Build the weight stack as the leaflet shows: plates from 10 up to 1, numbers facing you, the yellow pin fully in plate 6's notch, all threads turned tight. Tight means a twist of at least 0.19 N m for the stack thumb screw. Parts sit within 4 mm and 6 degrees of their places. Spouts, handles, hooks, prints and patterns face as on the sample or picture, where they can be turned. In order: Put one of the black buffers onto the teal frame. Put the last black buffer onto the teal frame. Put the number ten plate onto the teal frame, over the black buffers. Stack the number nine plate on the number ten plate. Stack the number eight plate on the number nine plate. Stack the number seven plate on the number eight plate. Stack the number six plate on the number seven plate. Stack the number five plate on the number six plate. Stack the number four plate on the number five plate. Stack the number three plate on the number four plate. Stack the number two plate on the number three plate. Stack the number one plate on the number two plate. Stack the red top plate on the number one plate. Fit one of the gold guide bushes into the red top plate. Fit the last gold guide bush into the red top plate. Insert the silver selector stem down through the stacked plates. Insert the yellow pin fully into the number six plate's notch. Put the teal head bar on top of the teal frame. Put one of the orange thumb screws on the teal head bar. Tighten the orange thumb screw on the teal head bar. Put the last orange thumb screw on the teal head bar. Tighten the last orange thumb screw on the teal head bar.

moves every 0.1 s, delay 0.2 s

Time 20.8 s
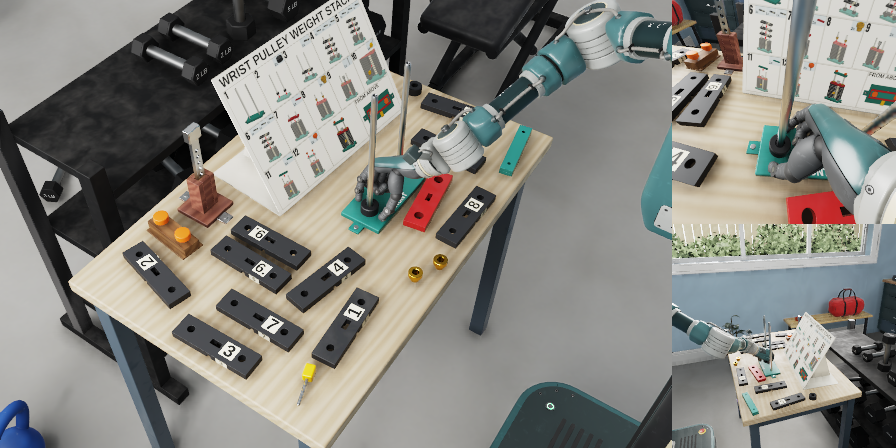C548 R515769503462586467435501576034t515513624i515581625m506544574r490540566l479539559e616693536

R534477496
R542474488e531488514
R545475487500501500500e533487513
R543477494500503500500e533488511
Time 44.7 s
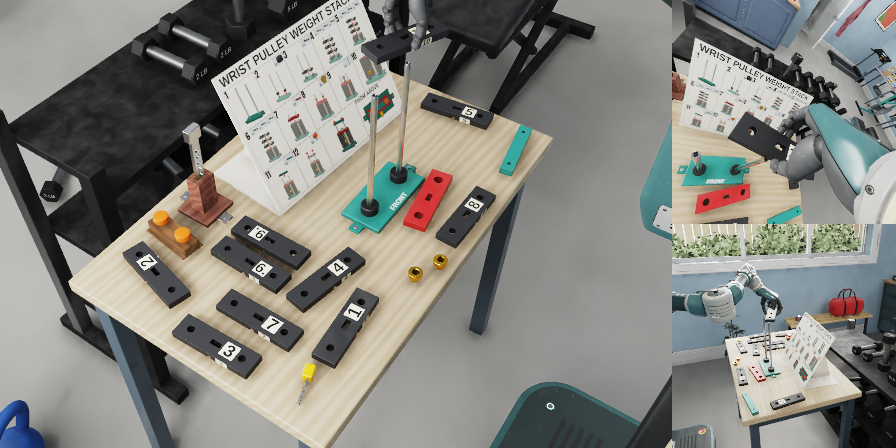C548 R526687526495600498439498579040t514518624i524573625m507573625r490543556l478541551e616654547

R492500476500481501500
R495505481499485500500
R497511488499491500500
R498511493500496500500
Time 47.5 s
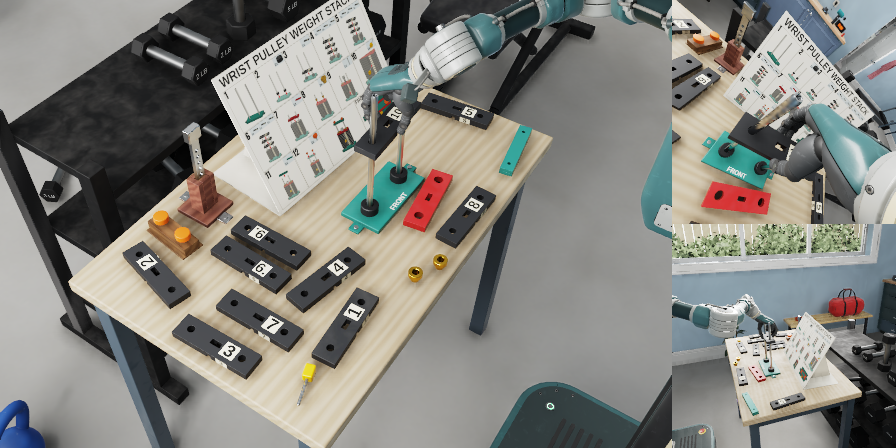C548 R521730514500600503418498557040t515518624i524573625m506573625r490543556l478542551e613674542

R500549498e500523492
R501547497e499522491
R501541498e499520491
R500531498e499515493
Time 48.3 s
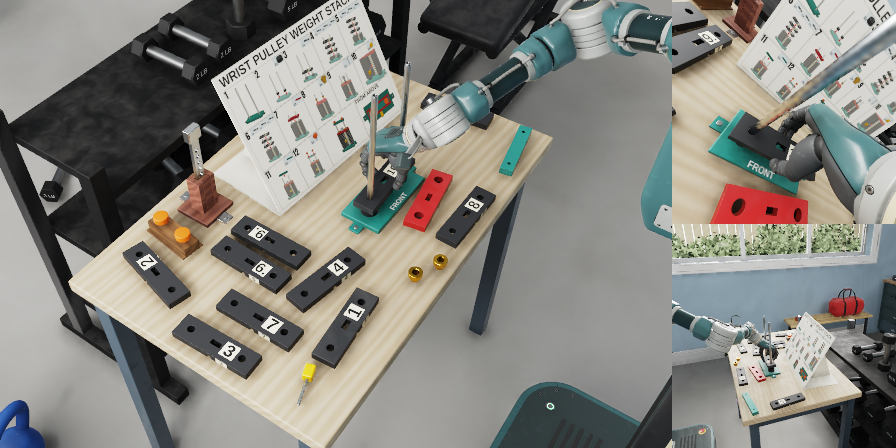C548 R521762514500600503418498557040t515518624i524573625m506573625r490543556l478542551e612689536

hold
Rt503526494i499487497m499488496
Rt501509499i500496499m500496499
Rt500499500i500501500m500501500
Rt500499500i500501500m500501500
Rt500499500i500502500m500502500
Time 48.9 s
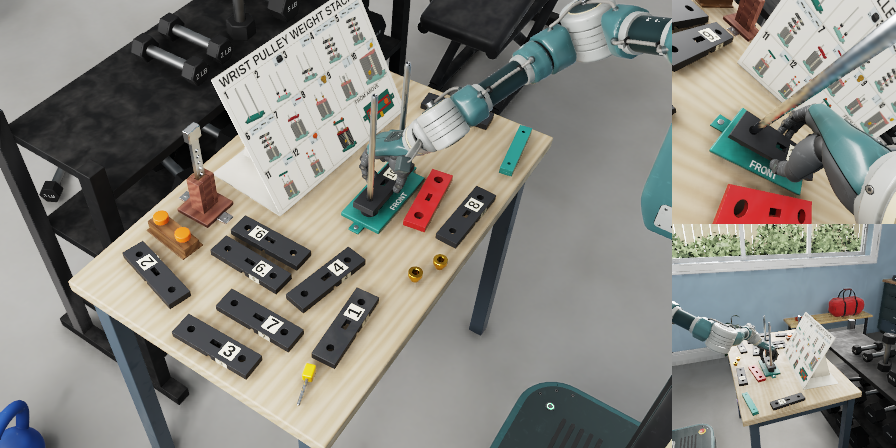C548 R521763514500600503418498557043t514516624i524574625m506574625r490543556l478542551e612690536

R501500499t500498500i500502500m500502500
Rt501495500i500505500m500505500r500499501l500499501
Rt501494500i500507500m500507500r500499502l500500503
Rt501497500m500505500r500498506l500499504
Rr500499504l502497504
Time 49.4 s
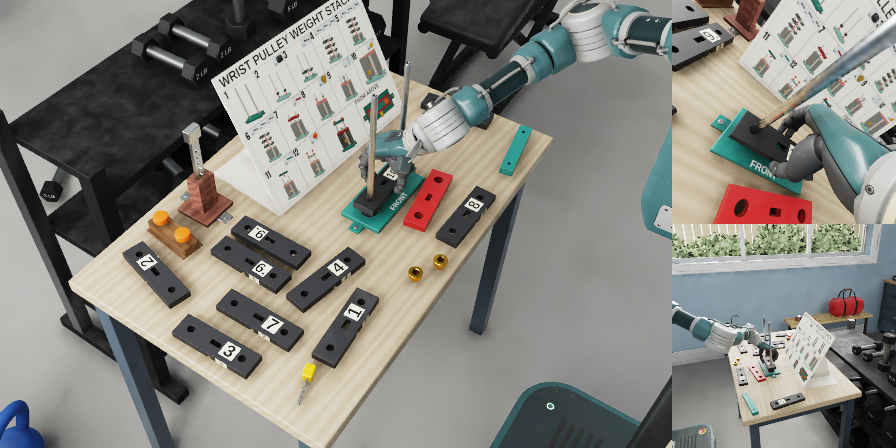C548 R521763514500600503418498557054t515511624i524579625m506580625r490542557l478541552e612690536

Rt500501500r500497504l501498505
Rr500498503
Rr500499503
Rl500500502
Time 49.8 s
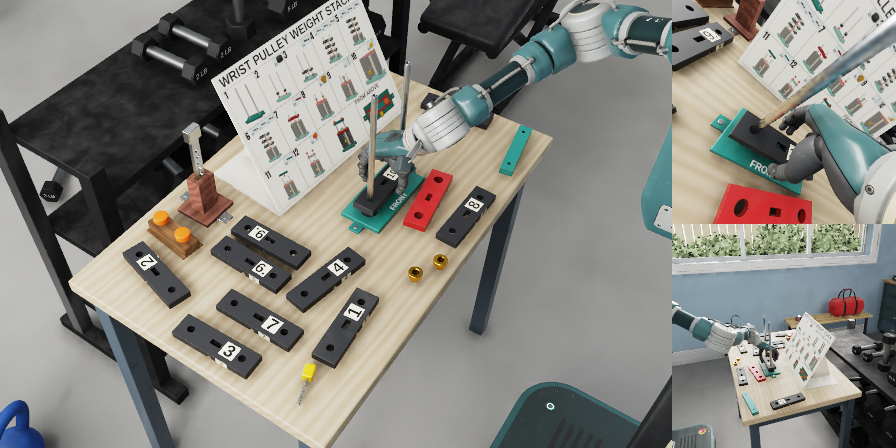C548 R521763514500600503418498557057t515511624i524582625m506582625r490539562l479539557e612690536

hold
Rr500501501
R500497498r500501501l501500500
R502487497r500501501
R507477494
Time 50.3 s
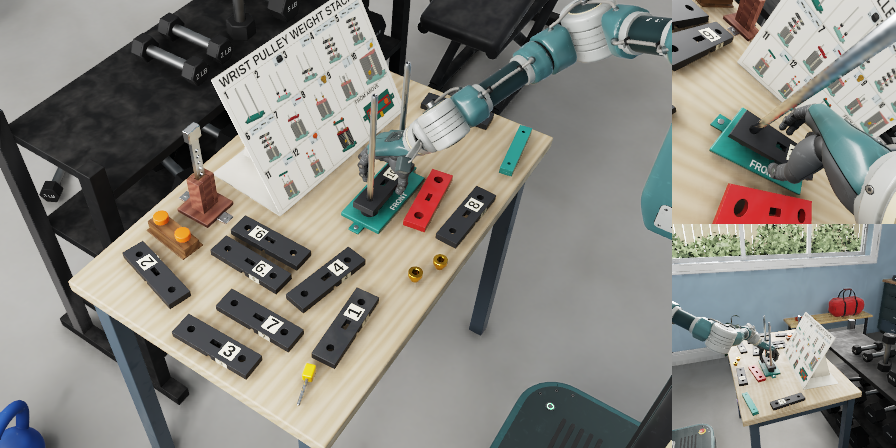C548 R521763514500600503418498557056t515511624i524582625m506582625r490540565l478539560e612690536

R520474485
R532476477e516491511
R533469475500497500500e516487512
R526460478500492500500e514482512
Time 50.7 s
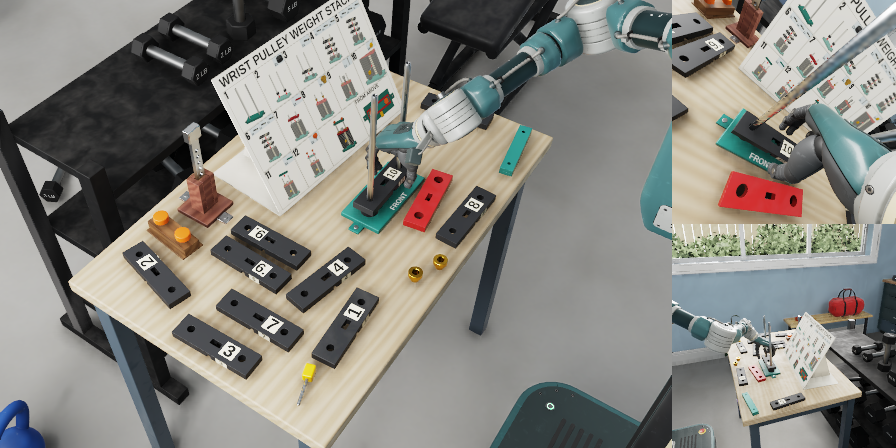C548 R529753508500600503418498557056t515511624i524582625m506582625r490540566l479539560e617686540

R518453480500489500500e512477513
R514450482500487501500e511475512
R513448483500486501500e510473511
R513448484500486500500e510473510
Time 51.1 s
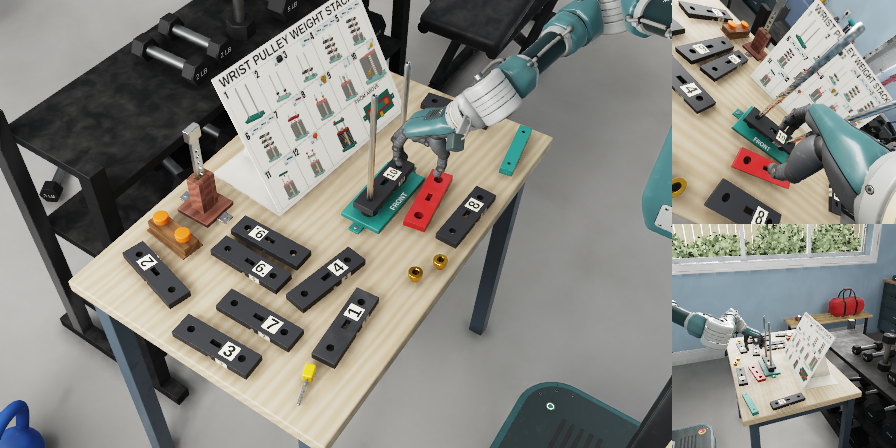C548 R538735500498600503411497545056t515511624i524582625m506582625r490540566l479539560e622678545

R513448483500486500500e508472508
R513448483499487500500e508471507
R513448483499487501500e509472506
R513449484500487501500e510473506
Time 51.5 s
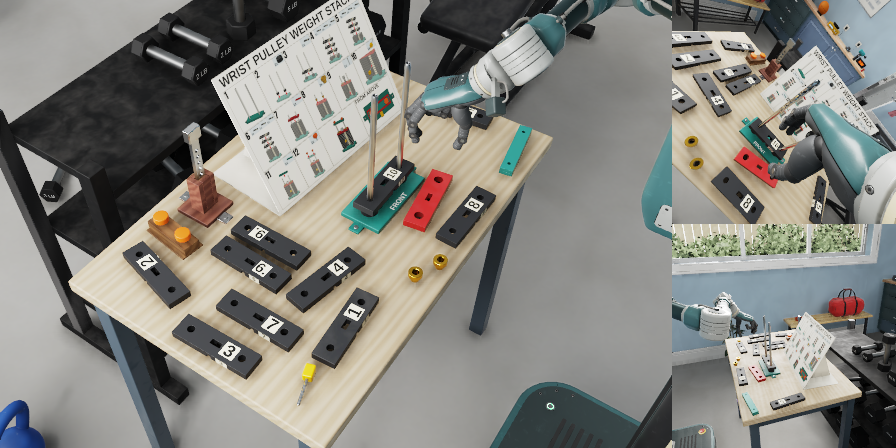C548 R543713494497600503404496526056t515511624i524582625m506582625r490540566l479539560e625666548

R511456486500488500500
R508467489500491500500
R504482493499495500500
hold
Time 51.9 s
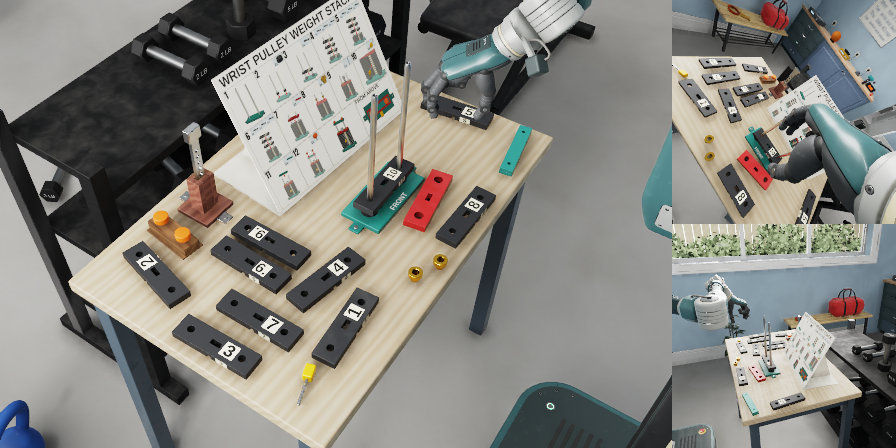C548 R548694488495600502401495509056t515511624i524582625m506582625r490540566l479539560e627656550

R500499498
hold
hold
B504499503
B511498510
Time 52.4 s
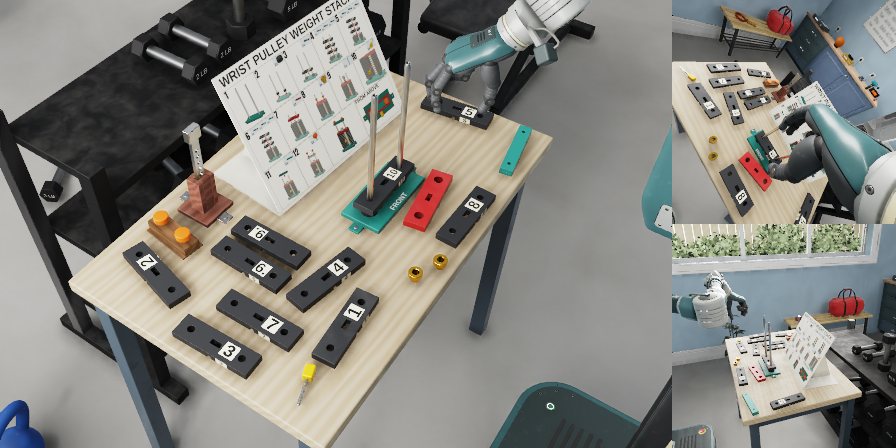C548 R548693488495600501400495508056t515511624i524582625m506582625r490540566l479539560e627656550

B519496518
B527494525
B534493532
B540492538
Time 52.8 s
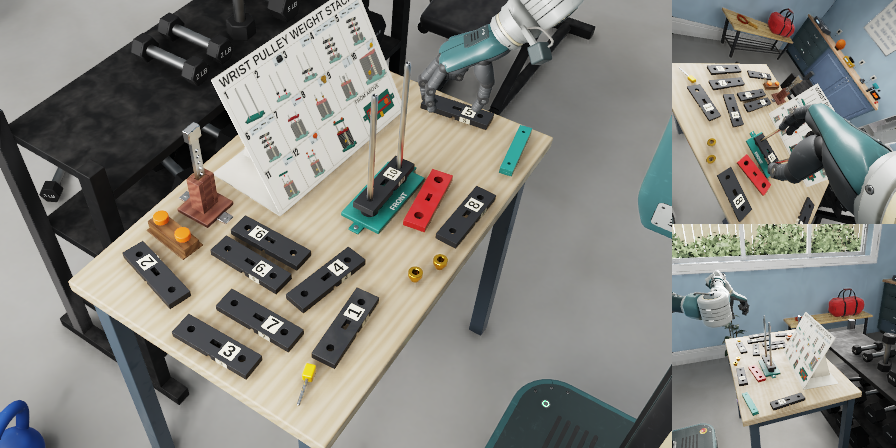C548 R543693488495600501400495505056t515511624i524582625m506582625r490540566l479539560e617656554

B545491542
B549490546
B553490549
B555489552
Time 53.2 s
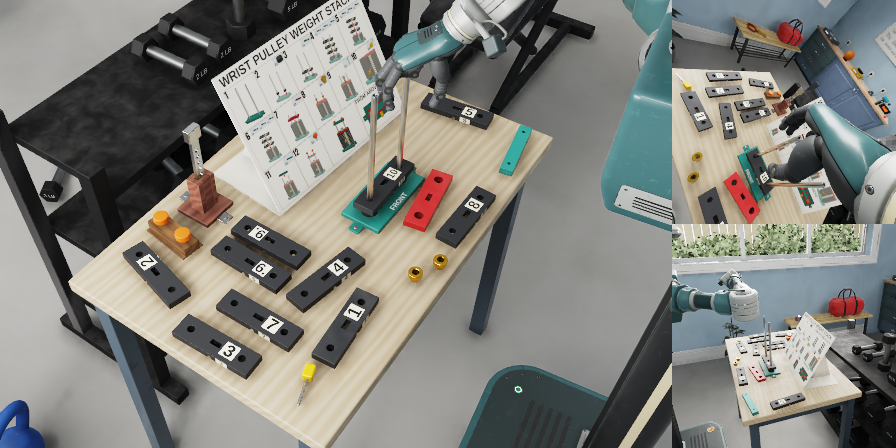C548 R523693490495600500400495494056t515511624i524582625m506582625r490540566l479539560e588656564

B556489553
B556489554
B555490552
B553490550
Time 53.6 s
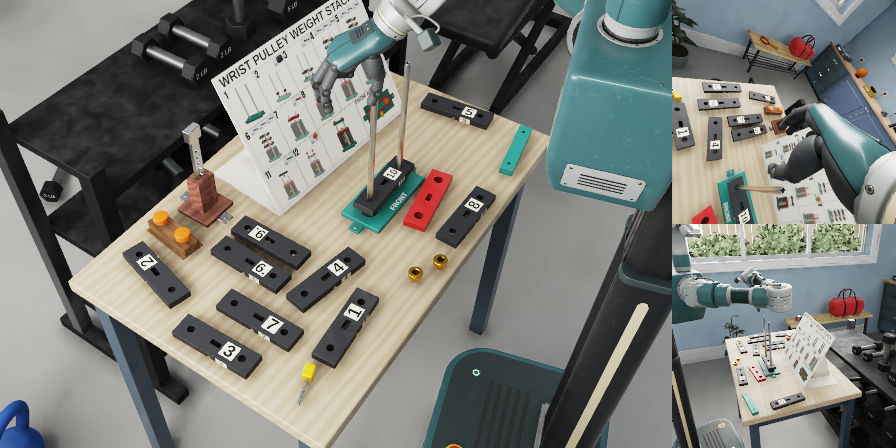C548 R497693489495600500402495478056t515511624i524582625m506582625r490540566l479539560e550656572

B549491547
B545491543
B540492538
B534492532
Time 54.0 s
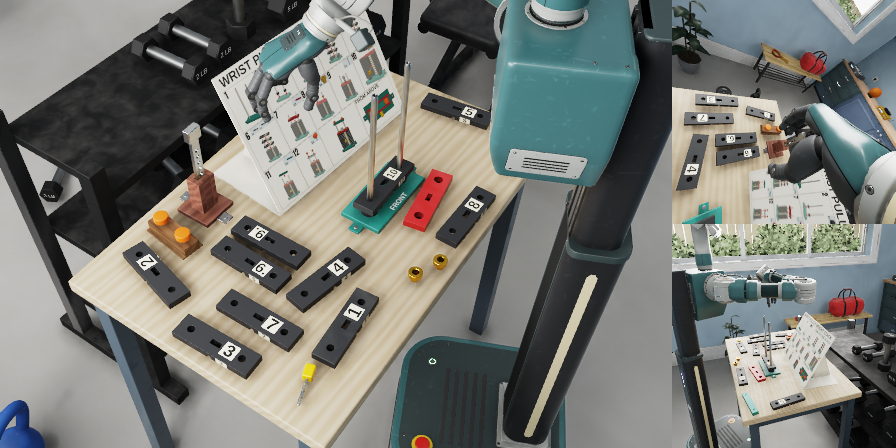C548 R473693484495600499407495465056t515511624i524582625m506582625r490540566l479539560e514656574

B527494525
B520495518
B512497511
hold
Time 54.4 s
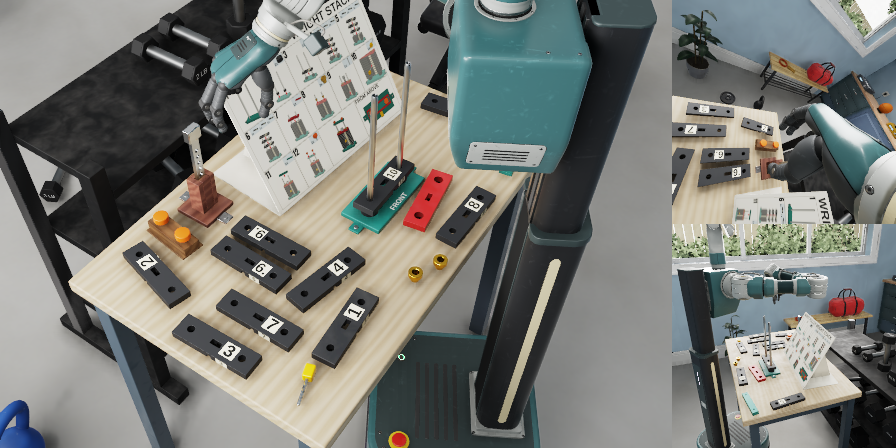C548 R458693479495600498410495456056t515511624i524582625m506582625r490540566l479539560e494656573

hold
R503502499500499500500 B500500500
R505513498500496500500
R508527497500492500500
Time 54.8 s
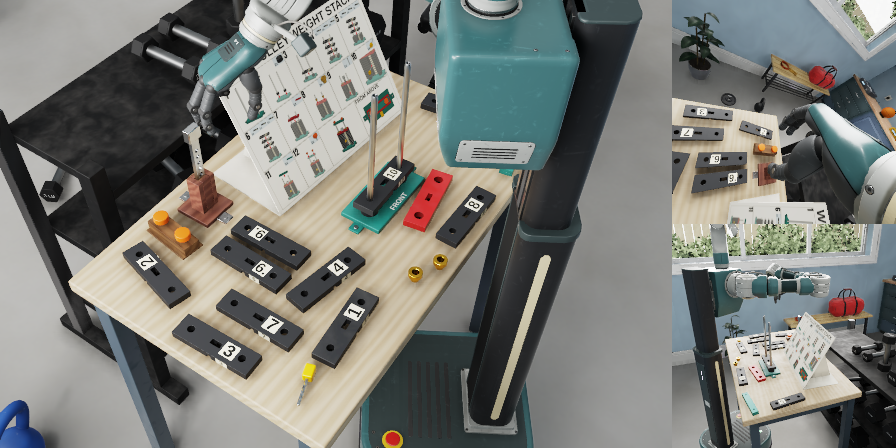C548 R457693479495600498411495455056t515511624i524582625m506582625r490540566l479539560e492656573

R513539496500488501500
R517544496499487501500
R519546496499486501500
R518547496499486500500e516521508
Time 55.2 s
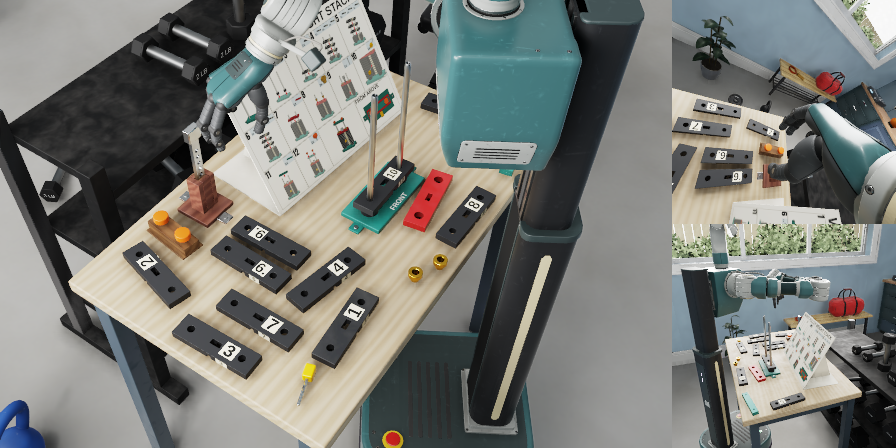C548 R461705478495600498417494444056t515511624i524582625m506582625r490540566l479539560e496665576

R518548496500487500500e514520506
R518547496500488501500e514521506
R519547496499489501500e514522503
R518547496499490500500e512521501
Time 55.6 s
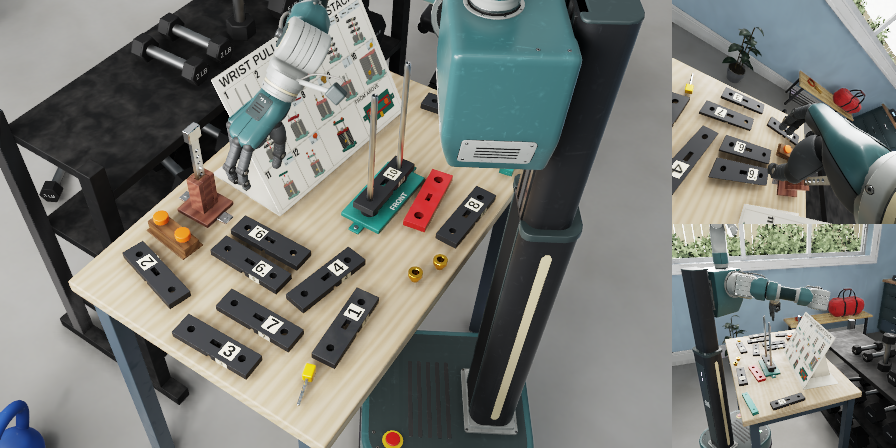C548 R469728476495600496432493427056t515511624i524582625m506582625r490540566l479539560e502674578

R518547496500492500500e510521499
R517545495500493500500
R515538495499494500500
R511529497499496500500
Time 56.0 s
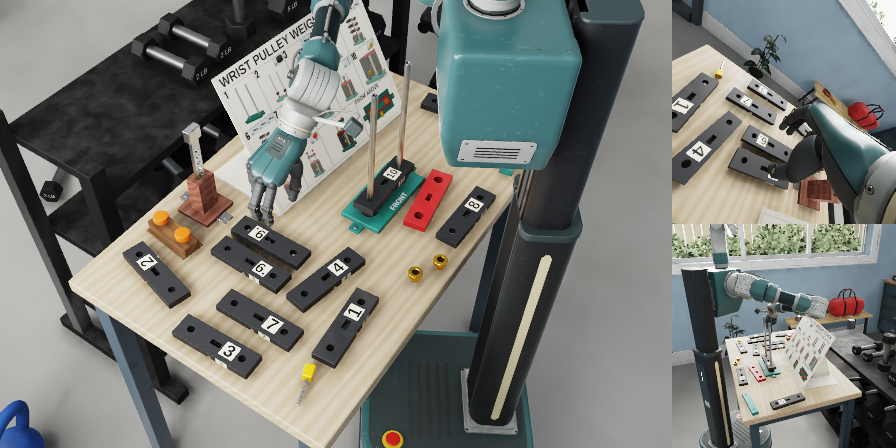C548 R475745475495600495440493420056t515511624i524582625m506582625r490540566l479539560e505683577

R507516498
hold
hold
hold
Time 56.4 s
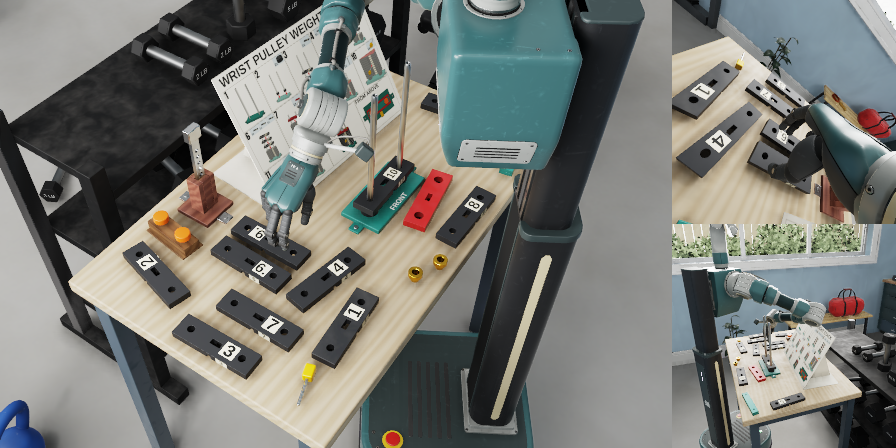C548 R479756474496600493444492417056t515511624i524582625m506582625r490540566l479539560e507688576

hold
hold
R500499500
hold
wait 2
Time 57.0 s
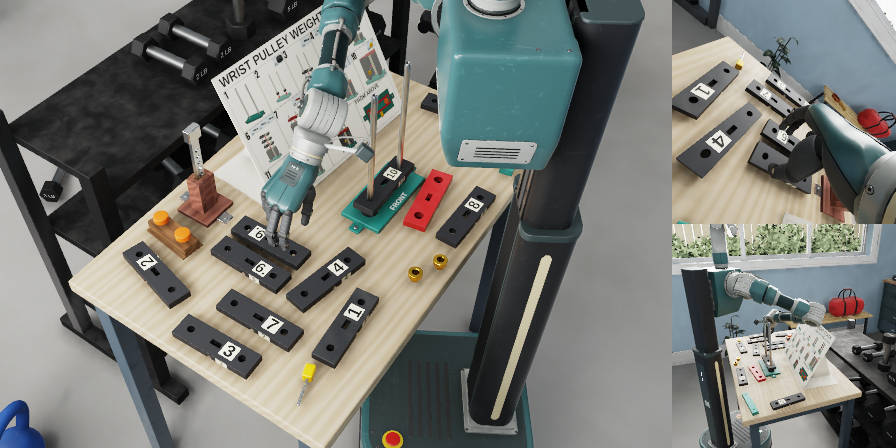C548 R479755474496600493444492417056t515511624i524582625m506582625r490540566l479539560e507687576

R502514500
R503527501
R504531501
R503527500
R502523500
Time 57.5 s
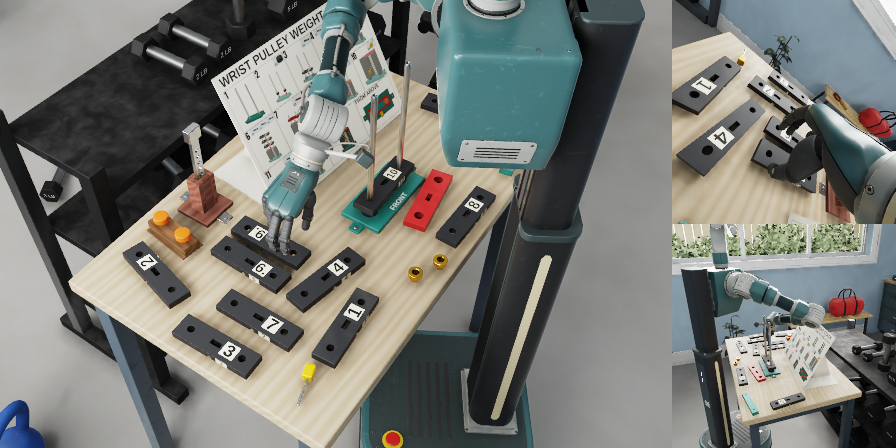C548 R479762475496600493444492417056t515511624i524582625m506582625r490540566l479539560e509692575

R500518500
R500510499
Re499500500
hold
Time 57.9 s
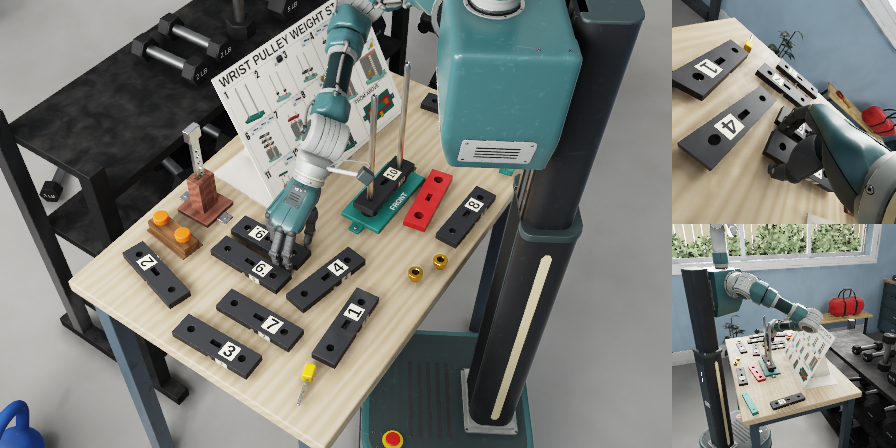C548 R479771475496600493444492417056t515511624i524582625m506581625r490540566l479539560e511695574

Rm500502500
Rt500503500i500497500m500498500
Rt500505500i500495500m500496500
Ri500495500
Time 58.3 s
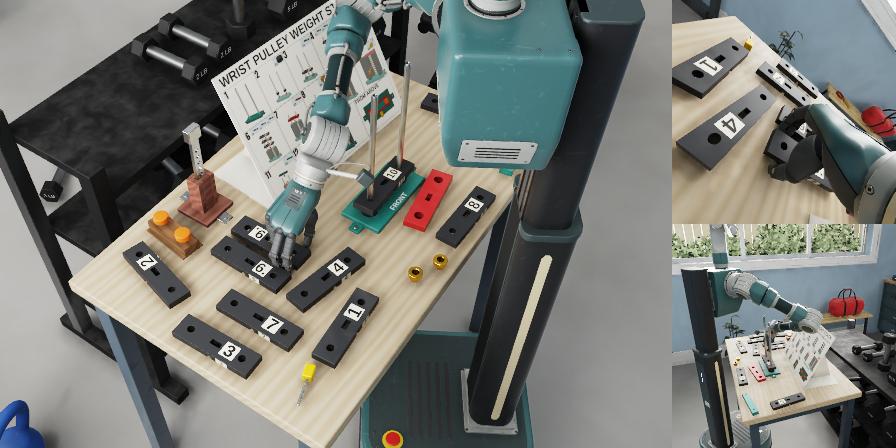C548 R479771475496600493444492417054t515511624i524581625m506580625r490540566l479539560e510695574

R501501499500501500500i500495500m500496500
Rt500505500i500495500m500501500
Ri500501500
Rt501505500
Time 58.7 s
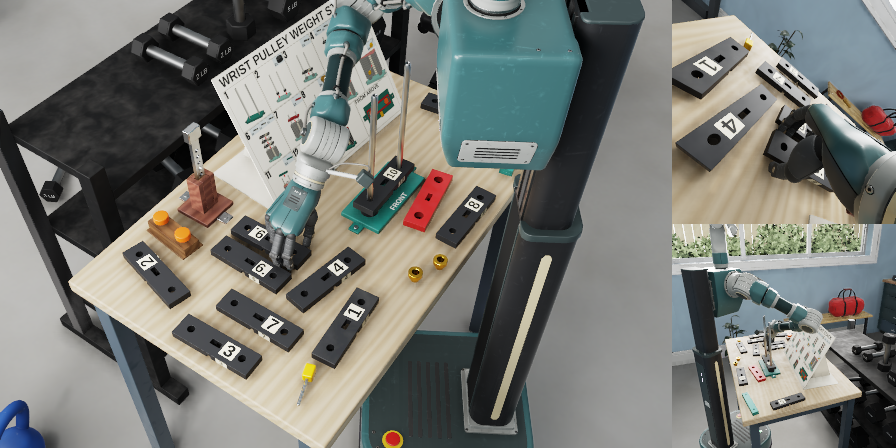C548 R479771475496600493444492418048t514514624i524576625m506577625r490540566l479539560e510695574

Rt501505500
hold
Rt500505500
Rt500505500
Ri499498500m500498500
Rt501514497i499493499m500493499r500500498l500500498
Rt502526493i499487498m500488497r500500497l500500497
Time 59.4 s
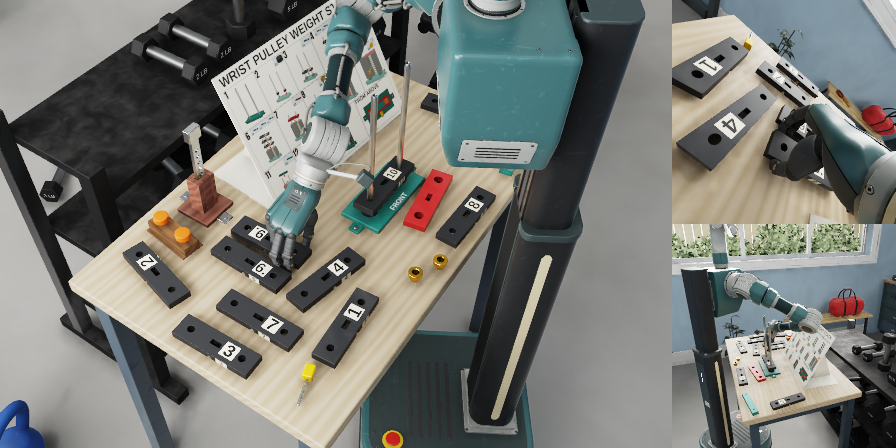C548 R480771475496600494444492418046t515517625i524578625m506579625r490540566l479539560e510695574

Rt503533489i499483496m499485495r500500497
Rt503532490r500500497l501500497
Rt503533489i498481496m499484495r500500497
Rr500500497l501501498
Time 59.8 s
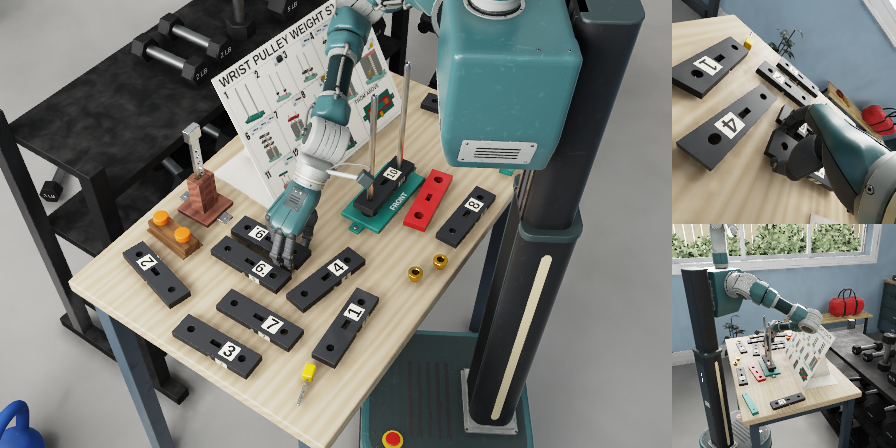C548 R479772475496600493443492418040t515521624i524576625m506576625r490540562l479539556e511695574

Rr500500497l500501498
R501500500l500500498
R505500505r500501498l500500498
R508499510
R507499509500501500500
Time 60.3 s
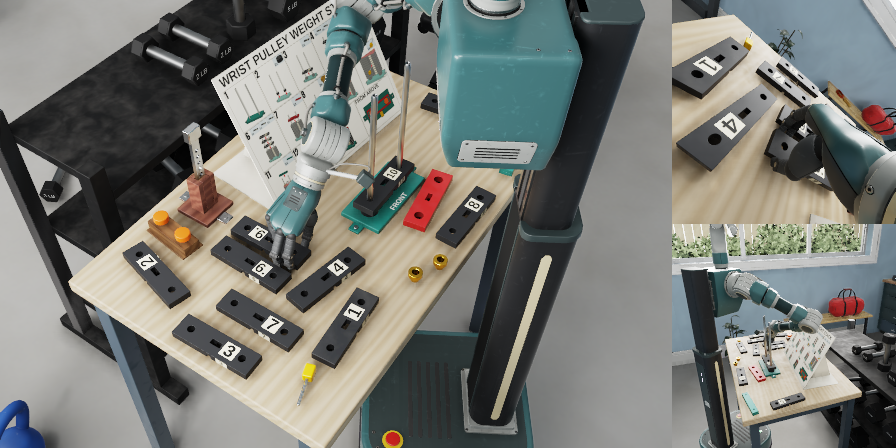C548 R480771475496600493444492418040t515521624i524576625m506576625r490540558l479540553e511695574

Rt506532490m500482495r499501499l500501499
hold
hold
Rt503517496i499491498m499491498
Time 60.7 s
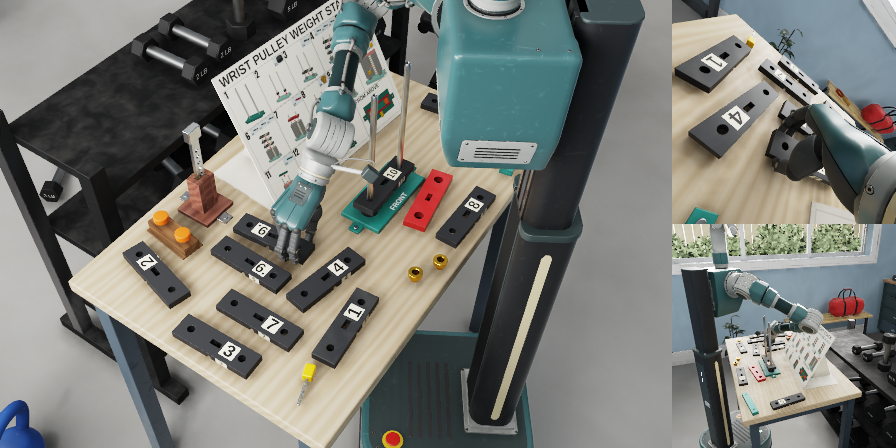C548 R482771478496600493443492418040t513521624i524575625m507577625r490541557l479541552e513694576

Rt499500500i499500500m499500500r501500500l500499500
Rt499499500i500501500m500501500
Rt499499500i500502500m500502500
Rt500499500i500502500m500502500
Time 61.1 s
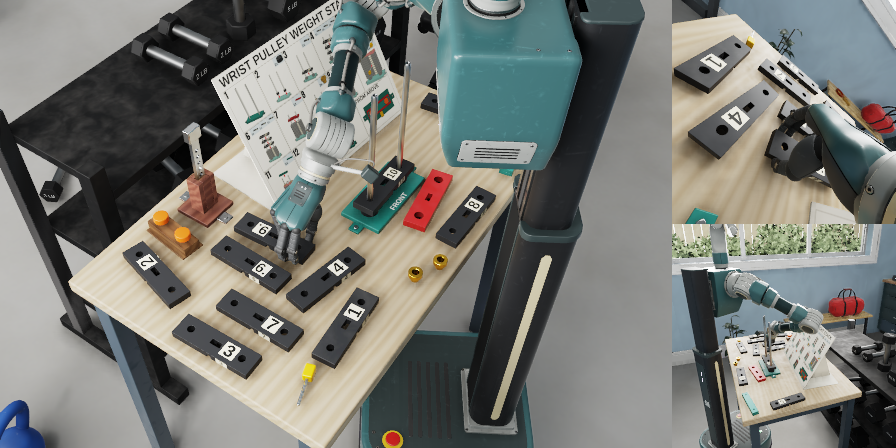C548 R482771478496600493443492418044t512519624i523577625m506578625r491541557l478540552e513694576

Rt500498500i500503500m500503500
Rt501491500i500506500m500507500r499499504l501500502
Rt502493500i500504500m500505500l501499505
Ri500501500m500501500
Rm500498500r500500505
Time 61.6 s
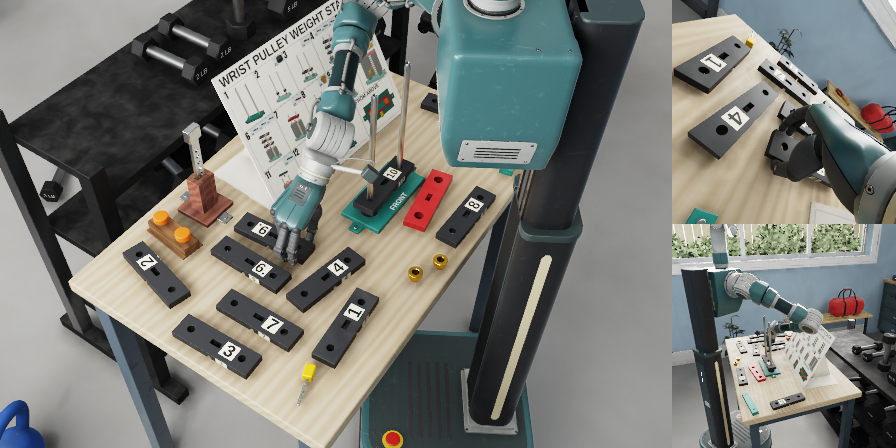C548 R481771478496600493443492418054t513513624i524582625m506584625r490541559l479540553e514694576

Rt501500500l500500502
Rr500500504l500500502
hold
Rl500500502
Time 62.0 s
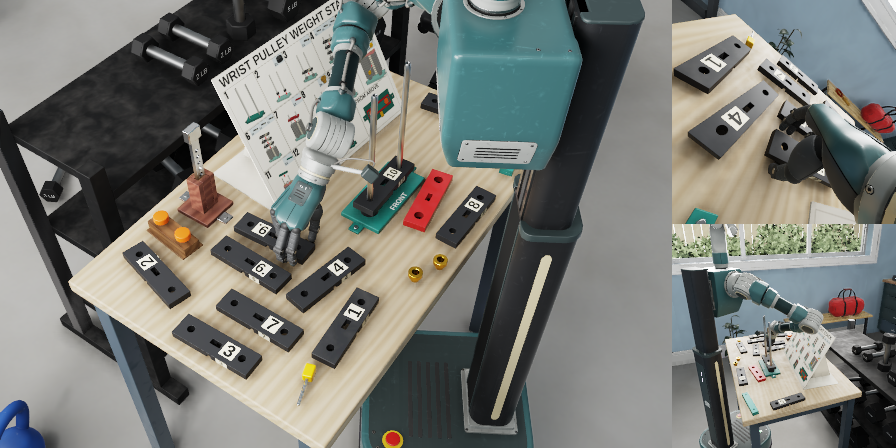C548 R482771478496600493443492418056t514511624i524582625m506583625r490540564l479539557e514694576

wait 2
R500494500
R499482501t501500500
R492473506502499502500
R481471515505498503500
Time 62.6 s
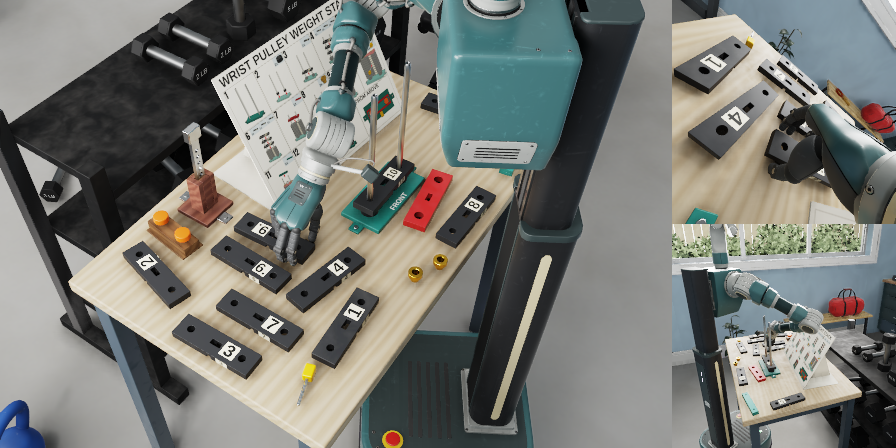C548 R481768478496600493443492418056t515511624i524582625m506583625r490540566l478539560e513692577

R474474521507497503500e488466509
R475478520506498502500e489467508
R483485513504499501500e494479505
R493493505502499501500
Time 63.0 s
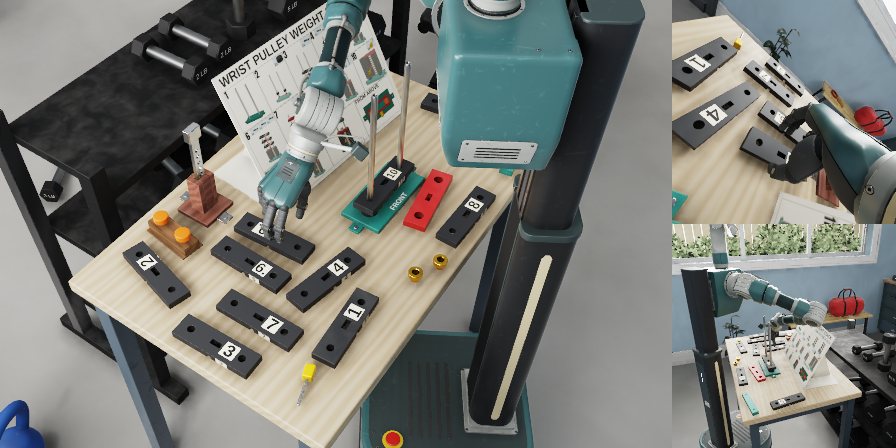C548 R473758485492600500446496416056t515511624i524582625m506583625r490540566l478539560e509680581

hold
R501500499
hold
hold
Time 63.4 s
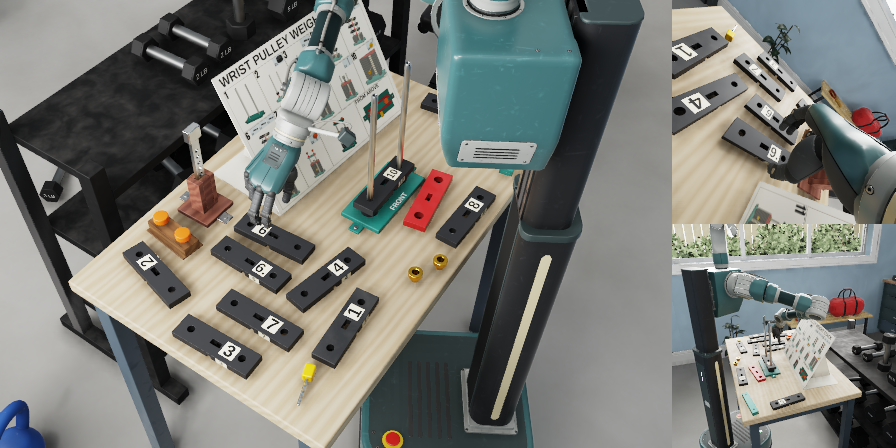C548 R470755488491600502447497416056t515511624i524582625m506583625r490540566l478539560e509678581

hold
hold
R502500499
hold
R501500499
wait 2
R500513497499499501500
R499527495497499502500
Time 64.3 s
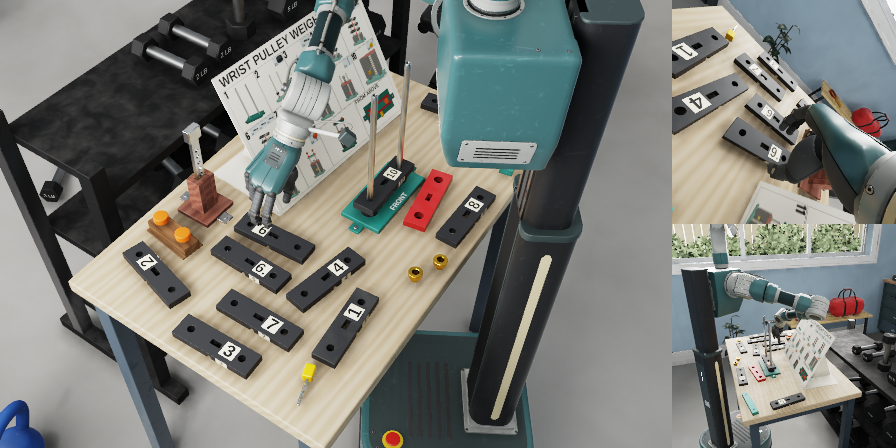C548 R470756488491600502447497416056t515511624i524582625m506583625r490540566l478539560e509678581

R499531495497499502500
R499527496498499502500
R500522497
R501517498499500500500
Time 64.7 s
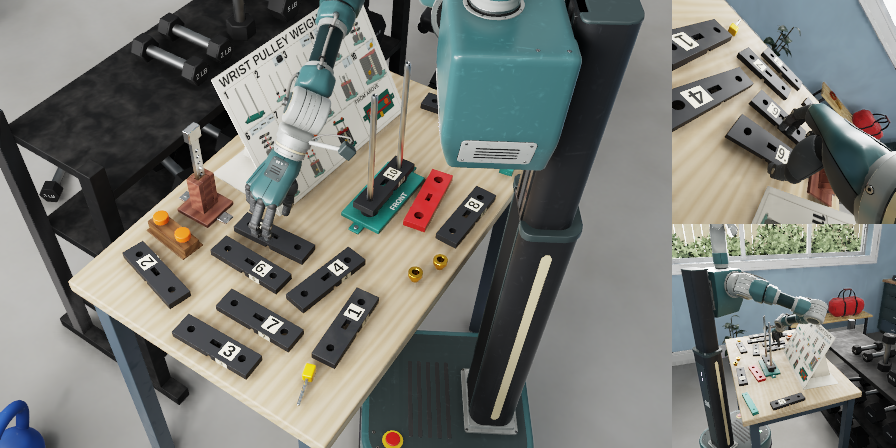C548 R469766486489599499448493415056t515511624i524582625m506583625r490540566l478539560e510686579

R501509500
R500503500
Rt500501500
hold
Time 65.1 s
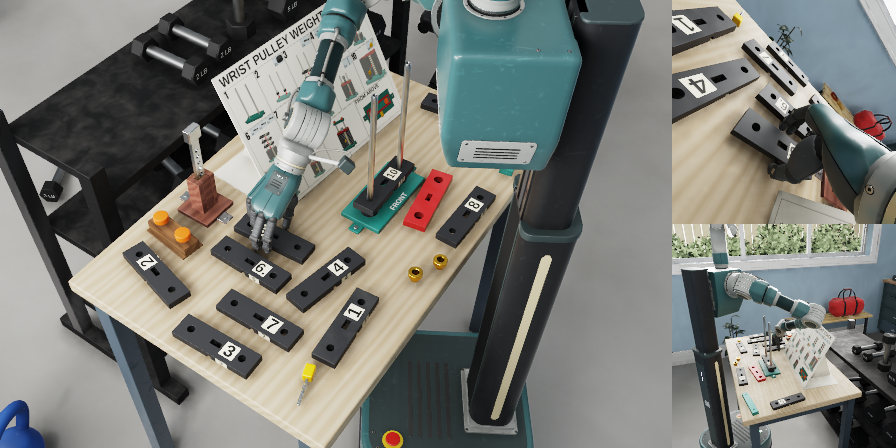C548 R469771486489599498448492415056t516511624i524582625m506583625r490540566l478539560e510688578

Rt499503500i500497500m500497500
R501502499t499505500i500495500m500495500
Ri500495500m500495500
Rt500505500i500495500m500495500
Ri500501500m500499500
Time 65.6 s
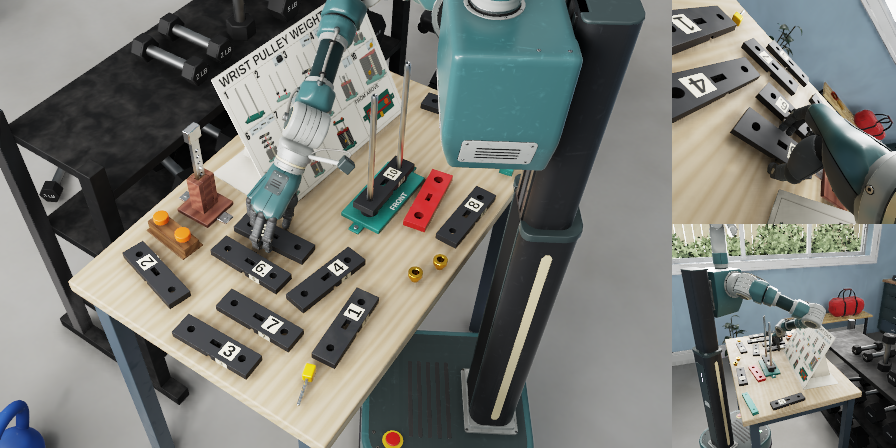C548 R469771486489599498448493415052t515511624i524579625m506579625r490540566l478539560e510688577

Rt500505500i500501500m500501500
Rt500506500
Rm500501500
hold
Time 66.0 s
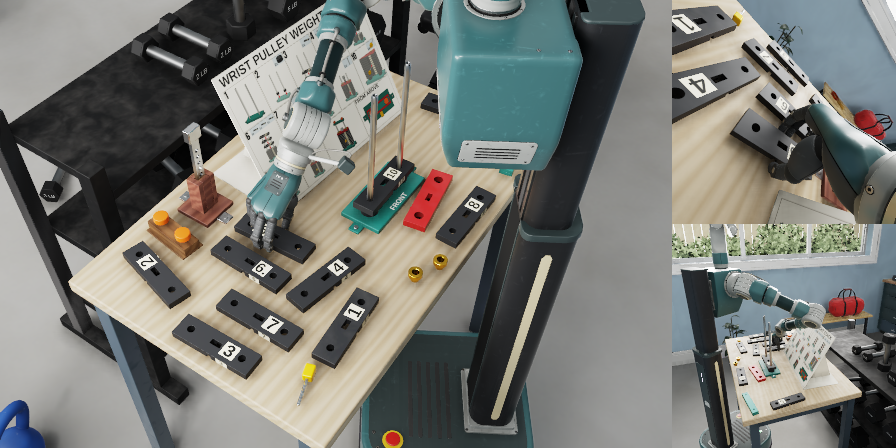C548 R469771486489599498448493415050t515513624i524578625m506579625r490540566l478539560e510688577

hold
Rt500505500
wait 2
Rt500504500i500498500m500498500
Rt501514498i499493499m500493498r500500498l501500498
Rt502527495i499487498m499488497r500500497l501500497
Rt503534491i499484497m499484495r500500497
Rr500500497l501500497
Rt503533490i498483496m500484495r500500497
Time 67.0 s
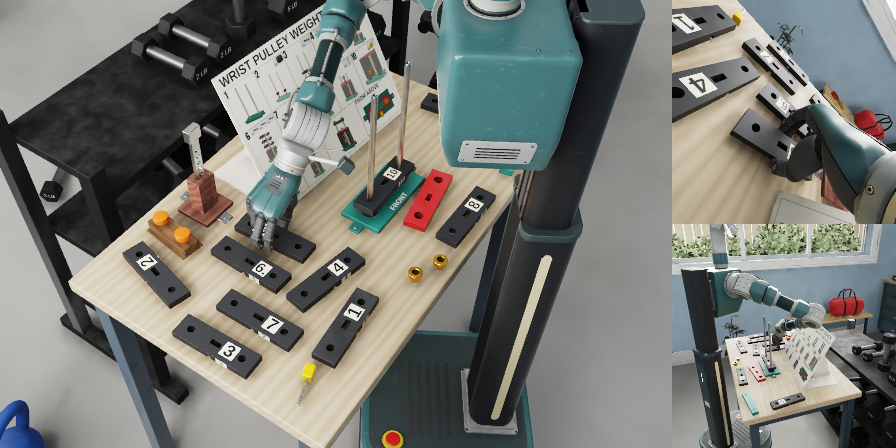C548 R469771486489599498448493415041t515519624i524575625m506575625r490540563l479539557e510688577

Rr500500497l501501498
Rr500500497l500500498
Rl500500498
Rr500501497l500500498
R501499499
R501491499
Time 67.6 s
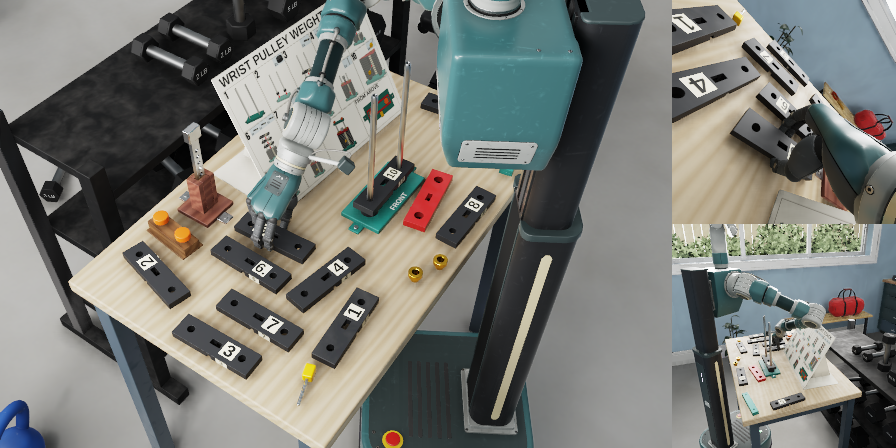C548 R469771486489599498448493415040t515520624i523575625m507575625r490540559l479539553e510688577

R501480499r500501499l500501499
R500466499
R500456499500501501500e498474510
R497447499500506501500i499483496r499501499l500501499
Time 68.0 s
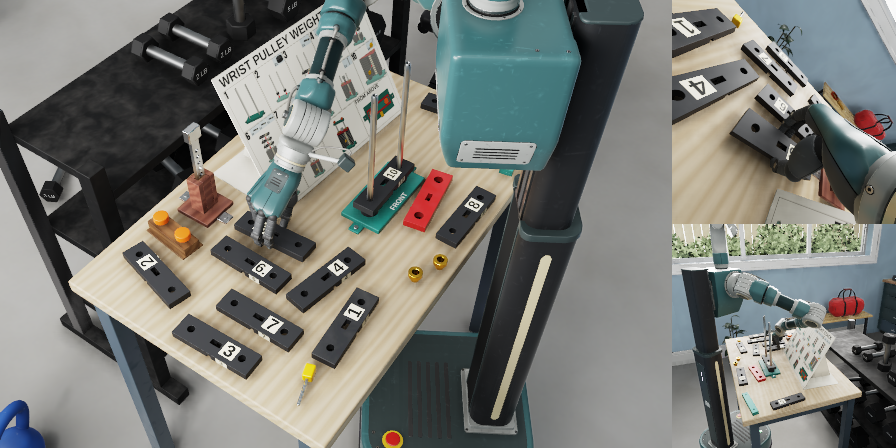C548 R469765486489599498448493415040t515519624i523574625m507574625r490542557l479540551e510685579

R493444499500511500500
R489444500500515500500
R486446501500517500500
R484447502500518500500
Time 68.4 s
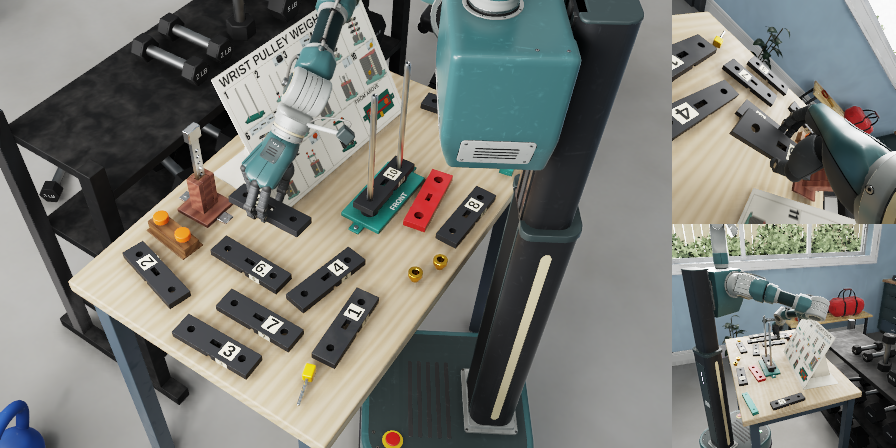C548 R467746486489599499439492421040t515519624i524574625m507574625r490542556l478541551e510676582

R482448504500519500500e489480498
R480450506500519500500e487478496
R477451508501518500500
R474455511501518500500
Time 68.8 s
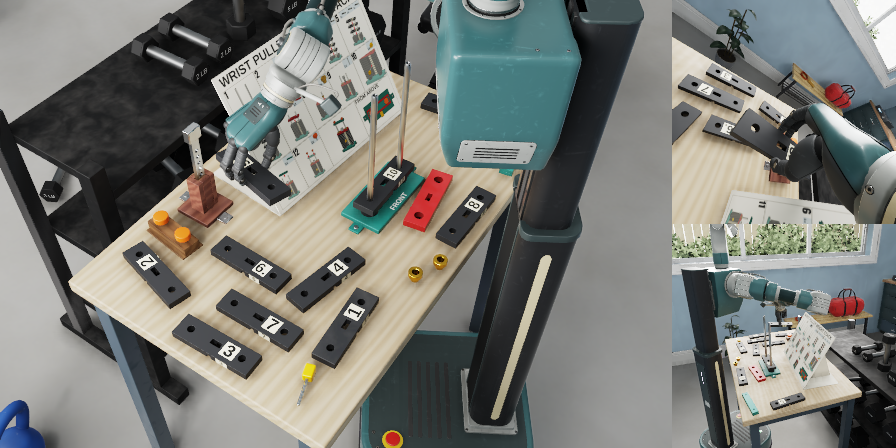C548 R459725488489599502420492440040t515519624i524574625m507574625r490542556l478541551e506669582

R471457514500518500500
R468461517500518500500
R465464520501518500500
R463469523501517500500e492485495
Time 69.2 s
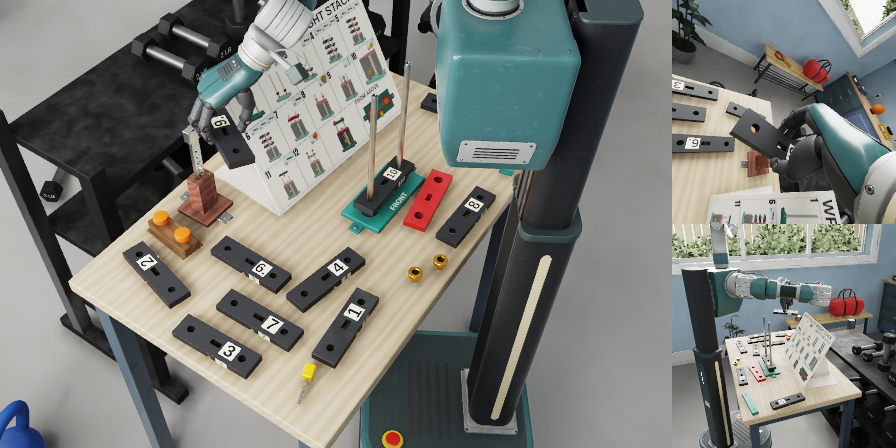C548 R446705495491599505406493466040t515519624i524574625m507574625r490542556l478541551e501662580

R463471525500517500500e495486498
R464472526500516501500e495486497
R466474525500515501500
R472478520501513500500
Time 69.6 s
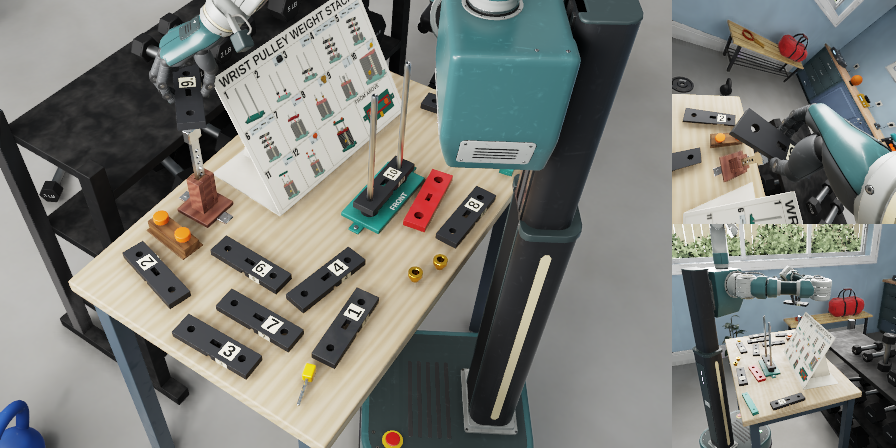C548 R430694506493600507401493490040t515519624i524574625m507574625r490542556l478541551e498656578

R480482514501510500500
R490488507
hold
hold
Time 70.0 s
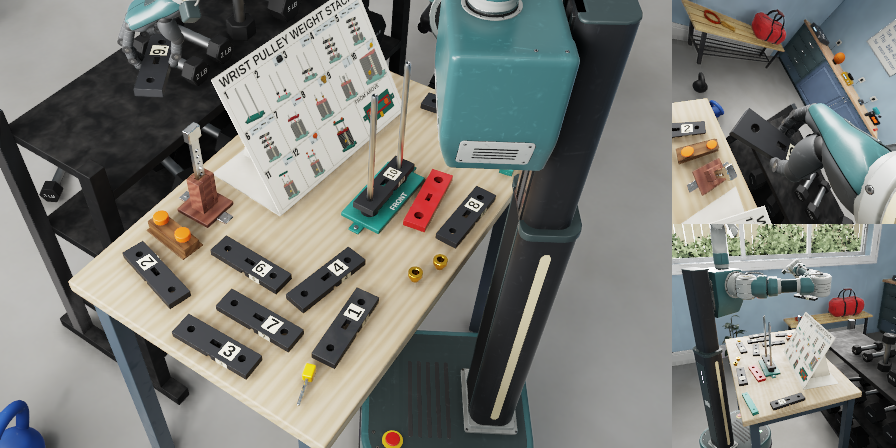C548 R420687513494599508400494504040t515519624i524574625m507574625r490542556l478541551e495653576

hold
hold
B495503495
B487508487
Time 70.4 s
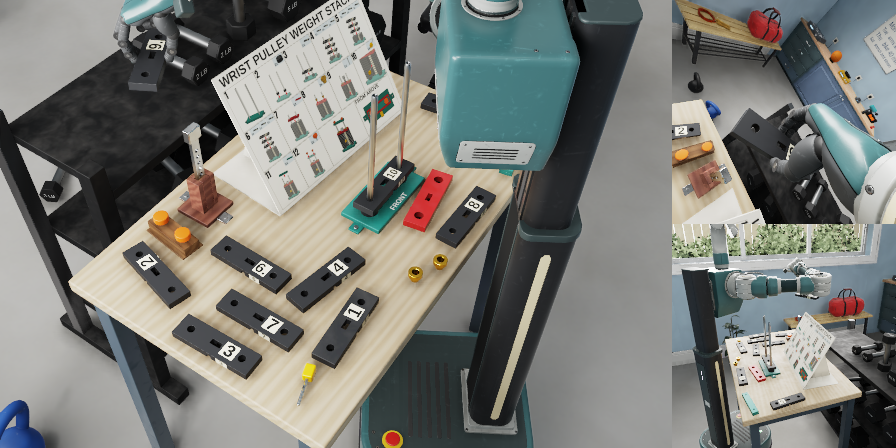C548 R421687513494599508400493504040t515519624i524574625m507574625r490542556l478541551e495653576

B477514476
B468519466
B460525458
B453529451
